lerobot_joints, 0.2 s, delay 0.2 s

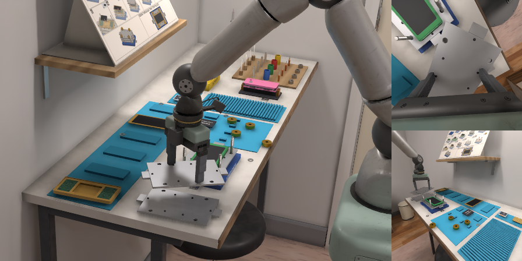R joints -21 27 -11 112 7 42 127, 502 99 88, 0 0 -100, -86 51 0, 95. Torso joints 536. Camera 67 1387 839, 28 -86 -43, -94 -33 5
{"j1.pos": -20.9, "j2.pos": 27.1, "j3.pos": -10.7, "j4.pos": 111.7, "j5.pos": 7.1, "j6.pos": 41.7, "j7.pos": 126.8, "grip.pos": 86, "t1.pos": 536.0}

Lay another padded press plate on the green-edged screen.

{"j1.pos": -12.5, "j2.pos": 23.8, "j3.pos": -7.6, "j4.pos": 112.7, "j5.pos": 4.4, "j6.pos": 43.5, "j7.pos": 105.1, "grip.pos": 83, "t1.pos": 536.1}
